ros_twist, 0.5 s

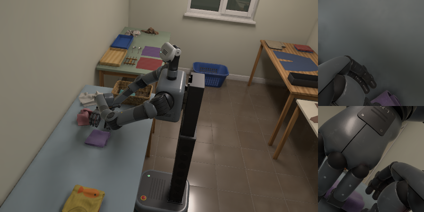R 561 7 854, 1 72 -69, 4 69 72, 28, tips 17 25 124, 26 69 124, 6 69 125, -15 69 121. L 466 7 855, 0 72 -70, -2 70 72, 27, tips 17 -25 124, 25 -68 125, 6 -69 125, -15 -69 121. Base. Camera -18 1423 2098, 7 -82 -57, -98 -15 9

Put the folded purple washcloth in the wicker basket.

right_twist: {linear: {x: -0.002, y: -0.028, z: 0.063}, angular: {x: -0.25, y: -0.02, z: -0.01}}
right_gripper: {position: 0.028}
right_thumb: {thumb_x: 0.000, thumb_y: 0.000, thumb_z: 0.000}
right_index: {index_x: 0.000, index_y: 0.000, index_z: 0.000}
right_middle: {middle_x: 0.000, middle_y: 0.000, middle_z: 0.000}
right_ring: {ring_x: 0.000, ring_y: 0.000, ring_z: 0.000}
left_twist: {linear: {x: -0.020, y: 0.002, z: 0.091}, angular: {x: -0.44, y: -0.08, z: 0.11}}
left_gripper: {position: 0.027}
left_thumb: {thumb_x: 0.000, thumb_y: 0.000, thumb_z: 0.000}
left_index: {index_x: 0.000, index_y: 0.000, index_z: 0.000}
left_middle: {middle_x: 0.000, middle_y: 0.000, middle_z: 0.000}
left_ring: {ring_x: 0.000, ring_y: 0.000, ring_z: 0.000}
cmd_vel: {linear: {x: 0.000, y: 0.000}, angular: {z: 0.000}}
